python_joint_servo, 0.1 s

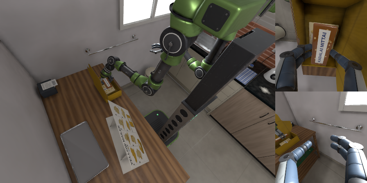R joints 11 -15 113 76 -91 20, 492 -94 1126, 77 56 -31, 59 -81 0, 50, tips 0 -34 145, 12 33 147, -12 33 146. L joints 15 2 94 -37 -80 -101, 488 396 959, 12 0 -99, 0 100 0, 45, tips 0 31 145, 12 -31 146, -12 -32 147. Torso joints 816. Base. Camera -188 662 1834, 42 -41 -81, -58 -81 11
right.servo_j([0.196, -0.257, 1.964, 1.333, -1.580, 0.341])
right.gripper.move(0.050)
right.move_thumb(0.000, -0.034, 0.145)
right.move_index(0.012, 0.033, 0.147)
right.move_middle(-0.012, 0.033, 0.146)
left.servo_j([0.267, 0.032, 1.640, -0.652, -1.392, -1.764])
left.gripper.move(0.045)
left.move_thumb(0.000, 0.031, 0.145)
left.move_index(0.012, -0.031, 0.146)
left.move_middle(-0.012, -0.032, 0.147)
torso.move(0.816)
base.move(0.000, 0.000, 0.000)

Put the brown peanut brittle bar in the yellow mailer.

left.servo_j([0.265, 0.037, 1.545, -0.664, -1.322, -1.707])
left.gripper.move(0.031)
left.move_thumb(0.000, 0.020, 0.143)
left.move_index(0.012, -0.021, 0.144)
left.move_middle(-0.012, -0.023, 0.145)
